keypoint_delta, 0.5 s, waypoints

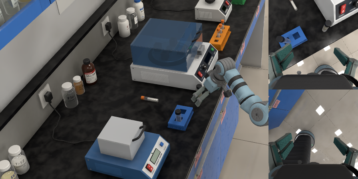R 721 1121 1755, 0 100 0, 93 0 37, 120. L 160 1223 1488, -29 88 37, 79 0 61, 120. Camera 1329, -7 61 79, 99 12 0

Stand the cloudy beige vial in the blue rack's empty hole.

R500500500 L490496519488497478532499546
